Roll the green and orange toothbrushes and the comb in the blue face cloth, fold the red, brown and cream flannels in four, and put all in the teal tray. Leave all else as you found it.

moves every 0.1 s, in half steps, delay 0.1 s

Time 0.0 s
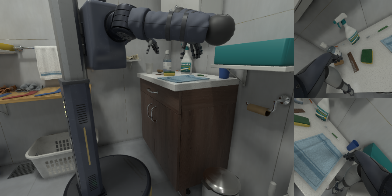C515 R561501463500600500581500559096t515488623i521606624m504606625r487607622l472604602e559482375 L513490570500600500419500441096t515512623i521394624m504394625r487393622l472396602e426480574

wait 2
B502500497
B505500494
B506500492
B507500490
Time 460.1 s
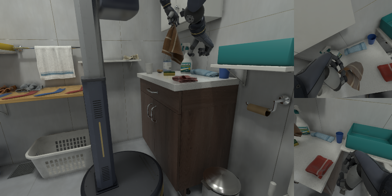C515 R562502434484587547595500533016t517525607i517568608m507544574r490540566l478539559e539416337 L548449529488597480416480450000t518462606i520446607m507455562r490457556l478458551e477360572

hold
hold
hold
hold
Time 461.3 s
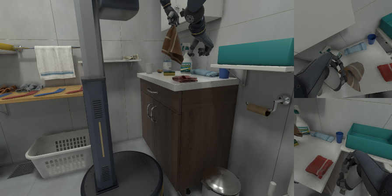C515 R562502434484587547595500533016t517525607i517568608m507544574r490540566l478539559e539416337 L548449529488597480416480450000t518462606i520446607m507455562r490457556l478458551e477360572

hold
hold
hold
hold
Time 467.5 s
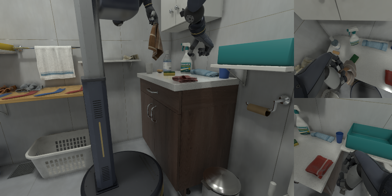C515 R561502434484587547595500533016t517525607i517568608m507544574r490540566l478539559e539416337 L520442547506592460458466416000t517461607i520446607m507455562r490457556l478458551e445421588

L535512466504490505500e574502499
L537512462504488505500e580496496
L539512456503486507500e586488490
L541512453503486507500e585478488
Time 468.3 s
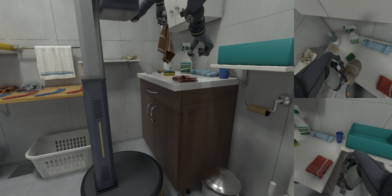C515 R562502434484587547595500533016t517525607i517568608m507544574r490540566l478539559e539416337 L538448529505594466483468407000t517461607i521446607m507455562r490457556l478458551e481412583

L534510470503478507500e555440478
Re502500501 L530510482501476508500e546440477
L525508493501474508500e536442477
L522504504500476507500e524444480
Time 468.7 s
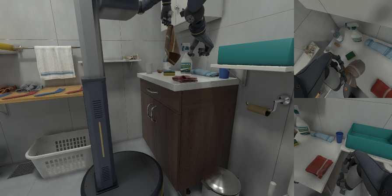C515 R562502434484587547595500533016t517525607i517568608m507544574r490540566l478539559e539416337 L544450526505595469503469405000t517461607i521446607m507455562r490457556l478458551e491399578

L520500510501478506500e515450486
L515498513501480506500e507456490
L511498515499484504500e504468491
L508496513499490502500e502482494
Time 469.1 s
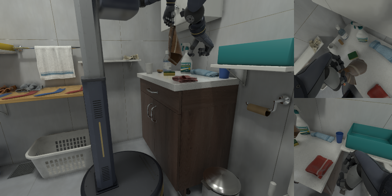C515 R562502434484587547595500533016t517525607i517568608m507544574r490540566l478539559e539416337 L547450528506595469517469406000t517461607i521446607m507455562r490457556l478458551e494389576

L503498507500496500500e500488497
hold
hold
hold
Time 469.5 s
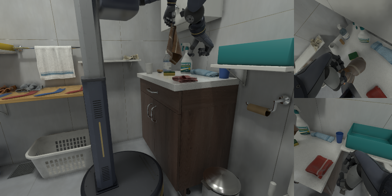C515 R562502434484587547595500533016t517525607i517568608m507544574r490540566l478539559e539416337 L548450529506595470518469407000t517461607i521446607m507455562r490457556l478458551e493388575

hold
hold
hold
hold
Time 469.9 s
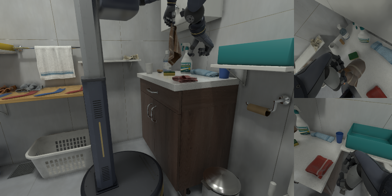C515 R562502434484587547595500533016t517525607i517568608m507544574r490540566l478539559e539416337 L548450529506595470518469407000t517461607i521446607m507455562r490457556l478458551e493388575

hold
hold
hold
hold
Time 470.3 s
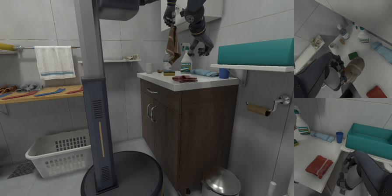C515 R562502434484587547595500533016t517525607i517568608m507544574r490540566l478539559e539416337 L548450529506595470518469407000t517461607i521446607m507455562r490457556l478458551e493388576

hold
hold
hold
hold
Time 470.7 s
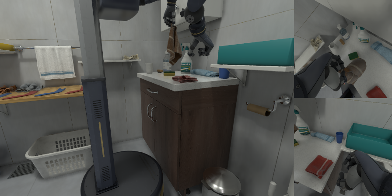C515 R562502434484587547595500533016t517525607i517568608m507544574r490540566l478539559e539416337 L548450529506595470518469407000t517461607i521446607m507455562r490457556l478458551e493388576

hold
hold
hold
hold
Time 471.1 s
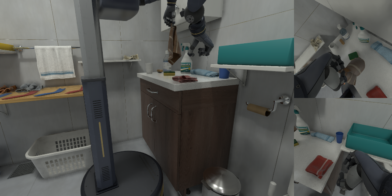C515 R562502434484587547595500533016t517525607i517568608m507544574r490540566l478539559e539416337 L548450529506595470518469407000t517461607i521446607m507455562r490457556l478458551e493388576

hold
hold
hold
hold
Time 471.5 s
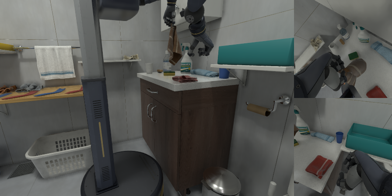C515 R562502434484587547595500533016t517525607i517568608m507544574r490540566l478539559e539416337 L548450529506595470518469407000t517461607i521446607m507455562r490457556l478458551e493388576

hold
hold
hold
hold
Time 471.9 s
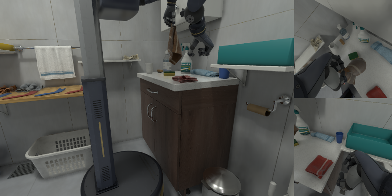C515 R562502434484587547595500533016t517525607i517568608m507544574r490540566l478539559e539416337 L548450529506595470518469407000t517461607i521446607m507455562r490457556l478458551e493388576

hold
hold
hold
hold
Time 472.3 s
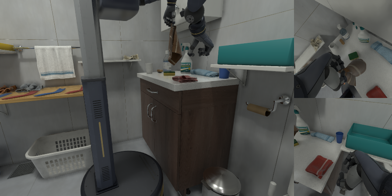C515 R562502434484587547595500533016t517525607i517568608m507544574r490540566l478539559e539416337 L548450529506595470518469407000t517461607i521446607m507455562r490457556l478458551e493388576

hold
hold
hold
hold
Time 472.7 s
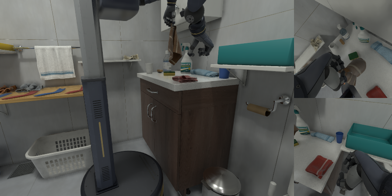C515 R562502434484587547595500533016t517525607i517568608m507544574r490540566l478539559e539416337 L548450529506595470518469407000t517461607i521446607m507455562r490457556l478458551e493388576

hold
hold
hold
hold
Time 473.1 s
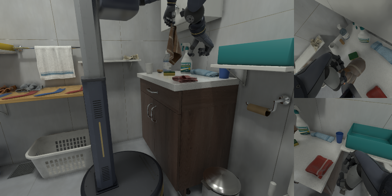C515 R562502434484587547595500533016t517525607i517568608m507544574r490540566l478539559e539416337 L548450529506595470518469407000t517461607i521446607m507455562r490457556l478458551e493388576

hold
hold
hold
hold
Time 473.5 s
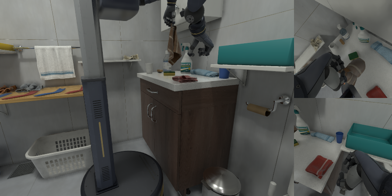C515 R562502434484587547595500533016t517525607i517568608m507544574r490540566l478539559e539416337 L548450529506595470518469407000t517461607i521446607m507455562r490457556l478458551e493388576

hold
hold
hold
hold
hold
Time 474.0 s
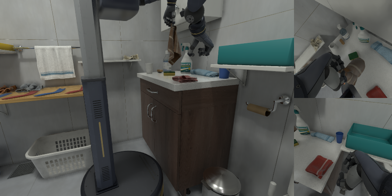C515 R562502434484587547595500533016t517525607i517568608m507544574r490540566l478539559e539416337 L548450529506595470518469407000t517461607i521446607m507455562r490457556l478458551e493388576

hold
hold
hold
R498496506503502500500t499494500i499506500
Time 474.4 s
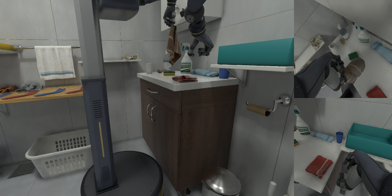C515 R562502434484587547595500533016t517525607i517568608m507544574r490540566l478539559e539416337 L548450529506595470518469407000t517461607i521446607m507455562r490457556l478458551e493388576

R494492515t498491501i499509500
R487486528507504497500t498493500i499508500
R482480539511508495500t499496500
R478474548514512495500t500499499
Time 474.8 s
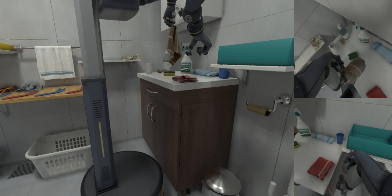C515 R559499440487584552596497529029t515517607i516577608m507544574r490540566l478539559e540419339 L548450529506595470518469407000t517461607i521446607m507455562r490457556l478458551e493388576

R477470555514512495500
R475470558515512493500
R475470558515512493500
R475472558515512493500
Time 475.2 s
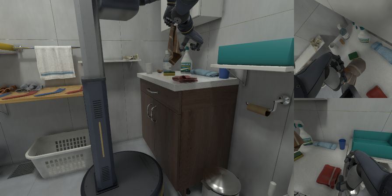C515 R555493451495579561597490520029t516517607i516577608m507544574r490540566l478539559e544428345 L548450529506595470518469407000t517461607i521446607m507455562r490457556l478458551e493388576

R475472558515512493500
R475472558515512493500
R474476560515514493500e514566559
R473482562513514492500e510572571
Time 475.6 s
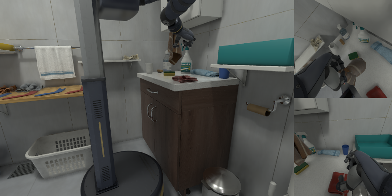C515 R549486466506571570598483508029t516517607i516577608m507544574r490540566l478539559e547442356 L548450529506595470518469407000t517461607i521446607m507455562r490457556l478458551e493388576

R473490565510514493500e503576578 L500500500
R475496566509514491500e494578584
R475498566508514489500e486574588
R474498567508514489500e479568591
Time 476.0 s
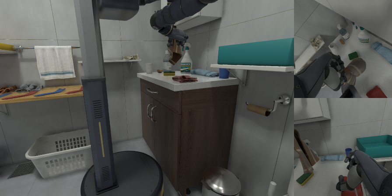C515 R545485479517566574597477498029t516517607i516577608m507544574r490540566l478539559e546459374 L548450529506595470518469407000t517461607i521446607m507455562r490457556l478458551e493388575

R474498567507514490500e473562592
R472500566507514490500e469554591
R472500566508514489500e467544587
R477500560507512490500e467534577
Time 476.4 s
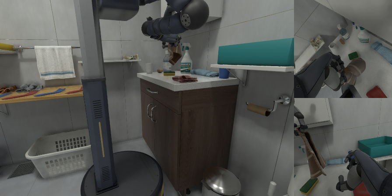C515 R539484493530559575594470486029t516517607i516577608m507544574r490540566l478539559e539471394 L548450529506595470518469407000t517461607i521446607m507455562r490457556l478458551e493388575

R481500550507510493500e470526565
R484500536505508496500e479516546
R490500520502504497500
R497500508
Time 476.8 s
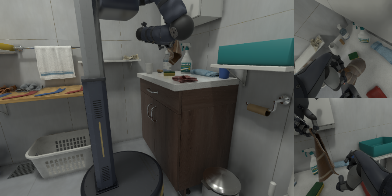C515 R535484504538554575591466477029t516517607i516577608m507544574r490540566l478539559e534474405 L548450529506595470518469407000t517461607i521446607m507455562r490457556l478458551e493388575

hold
R500498500
hold
hold
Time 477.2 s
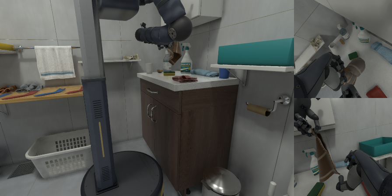C515 R535484504539554575591466478029t516517607i516577608m507544574r490540566l478539559e534475405 L548450529506595470518469407000t517461607i521446607m507455562r490457556l478458551e493388575

hold
hold
hold
hold
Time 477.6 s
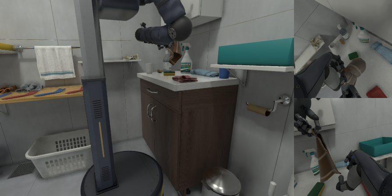C515 R535484504538554575591466478029t516517607i516577608m507544574r490540566l478539559e534475405 L548450529506595470518469407000t517461607i521446607m507455562r490457556l478458551e493388575

hold
hold
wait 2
R500502503
R504504505
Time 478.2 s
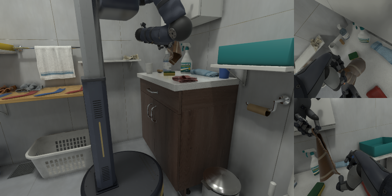C515 R535484504539554575591466478029t516517607i516577608m507544574r490540566l478539559e534475406 L548450529506595470518469407000t517461607i521446607m507455562r490457556l478458551e493388575

R505508511
R507512517
R509514521
R511516523500502500500
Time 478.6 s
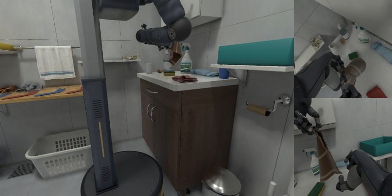C515 R537486507538554575591466478029t516517607i516577608m507544574r490540566l478539559e534475408 L548450529506595470518469407000t517461607i521446607m507455562r490457556l478458551e493388575

R511516523
R510516524
R509514521
R509512519
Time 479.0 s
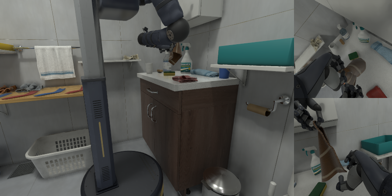C515 R539490513539554574591466477029t516517607i516577608m507544574r490540566l478539559e533475412 L548450529506595470518469407000t517461607i521446607m507455562r490457556l478458551e493388575

R506508512
R504504508
hold
R500500500
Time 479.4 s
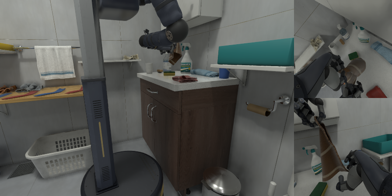C515 R540491515539554574591466477029t516517607i516577608m507544574r490540566l478539559e533475413 L548450529506595470518469407000t517461607i521446607m507455562r490457556l478458551e493388575

hold
hold
hold
hold
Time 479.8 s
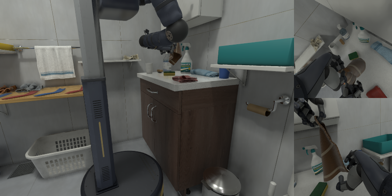C515 R540491515539554574591466477029t516517607i516577608m507544574r490540566l478539559e533475413 L548450529506595470518469407000t517461607i521446607m507455562r490457556l478458551e493388575

hold
hold
hold
hold
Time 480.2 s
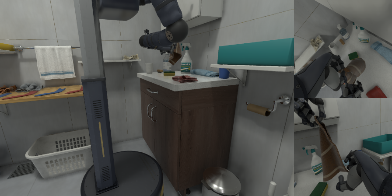C515 R540491515539554574591466477029t516517607i516577608m507544574r490540566l478539559e533475413 L548450529506595470518469407000t517461607i521446607m507455562r490457556l478458551e493388575

hold
Rt500502500i500497500
Rt501505500i500495500
hold
Rt501504500i501495500
Ri500495500
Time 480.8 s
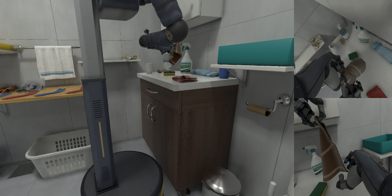C515 R540491515539554574591466477022t517521607i517572608m507544574r490540566l478539559e533475413 L548450529506595470518469407000t517461607i521446607m507455562r490457556l478458551e493388575

Ri500495500
Rt500501500i501495500
Rt500503500i500495500
Rt500504500i500495500
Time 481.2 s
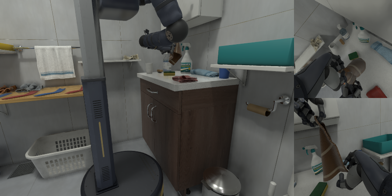C515 R540491515539554574591466477016t517524607i517566608m507544574r490540566l478539559e533475413 L548450529506595470518469407000t517461607i521446607m507455562r490457556l478458551e493388575

Rt501504500i501495500
Rt501504500i501495500
Rt501504500i501495500
Rt500504500i500495500
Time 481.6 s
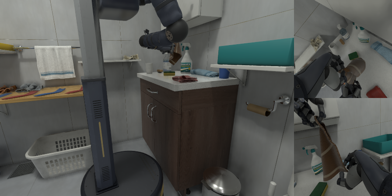C515 R540491515539554574591466477008t518529607i518560608m507544574r490540566l478539559e533475413 L548450529506595470518469407000t517461607i521446607m507455562r490457556l478458551e493388575

Rt500504500i500495500
Rt500504500i501495500
Rt500504500i501495500
Rt500504500i501495500
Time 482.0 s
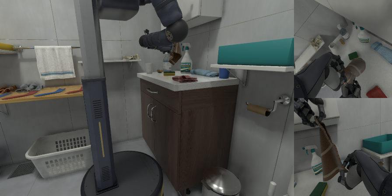C515 R540491515539554574591466477000t518534607i519553608m507544574r490540566l478539559e533475413 L548450529506595470518469407000t517461607i521446607m507455562r490457556l478458551e493388575

Rt500504499i500495499
Rt500504499i500495498
Rt500502499i500498499
Rt500504497i501495497r500500499
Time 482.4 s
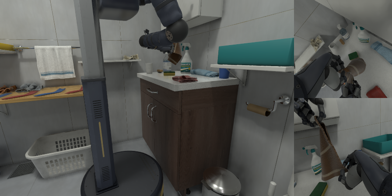C515 R540491515539554574591466477000t517535607i519552609m507544574r490540566l478539559e533475413 L548450529506595470518469407000t517461607i521446607m507455562r490457556l478458551e493388575

Rt501508495i502492495m500500497r500500497l500500497
Rt501511494i502489493l501500497
Rm500500497r500500497
Rm500500497r500500497l501501498
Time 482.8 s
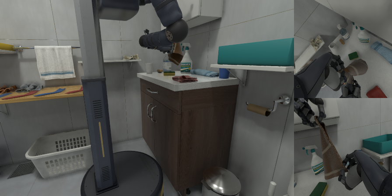C515 R540491515539554574591466477000t518535607i520551608m507544571r490540563l479539556e533475413 L548450529506595470518469407000t517461607i521446607m507455562r490457556l478458551e493388575

Rm500500497l501501498
Rm500500497r500500497l500500498
Rm500500497r500500497l500500498
Rm500500497l500500498
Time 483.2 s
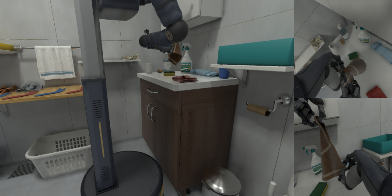C515 R540491515539554574591466477000t518535607i520551608m507544567r490540560l479540554e533475413 L548450529506595470518469407000t517461607i521446607m507455562r490457556l478458551e493388575

Rm500500497r500501497l500501498
Rm500500497l500501498
Rm500501498
Rr500501499l500501499
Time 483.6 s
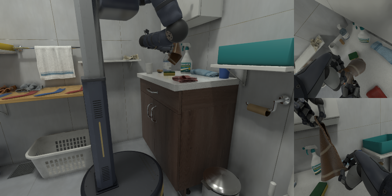C515 R540491515539554574591466477000t518535607i520551608m507545563r490541557l478541552e533475413 L548450529506595470518469407000t517461607i521446607m507455562r490457556l478458551e493388575

Rm500501499
Rr499502499
hold
hold
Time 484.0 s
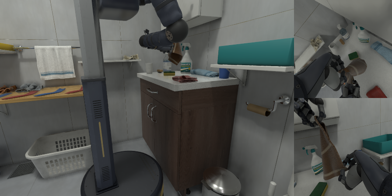C515 R540491515539554574591466477000t518535607i520551608m507545562r490542556l478542551e533475413 L548450529506595470518469407000t517461607i521446607m507455562r490457556l478458551e493388575

hold
hold
hold
hold
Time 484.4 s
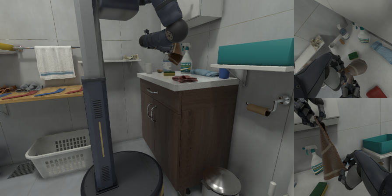C515 R540491515539554574591466477000t518535607i520551608m507545562r490543556l478542551e533475413 L548450529506595470518469407000t517461607i521446607m507455562r490457556l478458551e493388575

hold
hold
hold
hold
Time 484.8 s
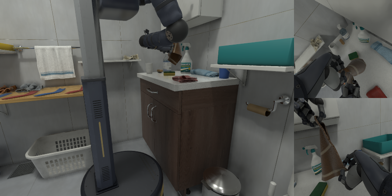C515 R540491515539554574591466477000t518535607i520551608m507545562r490543556l478542551e533475413 L548450529506595470518469407000t517461607i521446607m507455562r490457556l478458551e493388575

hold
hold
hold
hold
